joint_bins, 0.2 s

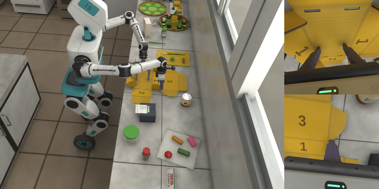R joints 101 11 -113 55 -73 76 -137, 620 -112 46, 10 -1 -99, -5 -100 0, 0. L joints 100 33 -115 100 114 -37 147, 468 1 20, 5 -58 -81, 100 8 0, 84. Torso joints 271. Base. Camera 477 -1505 1434, 0 69 -73, 100 6 5

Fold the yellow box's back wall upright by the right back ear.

141 138 125 156 127 123 142 0 128 128 128 128 128 128 128 168 128 128 128 128
